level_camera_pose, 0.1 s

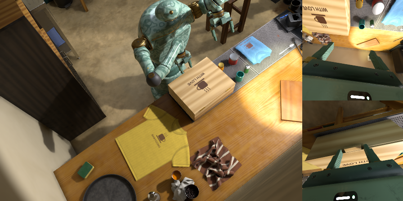R 23 1502 964, 23 92 -32, 81 0 59, 66. L 263 1273 1045, 25 82 -52, 90 0 44, 110. Base. Camera 1650, -13 89 44, 99 15 0
R506875491523592468581500559066 L566818511525582448590500544110 B500500500

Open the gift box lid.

R505877491523592469581499559066
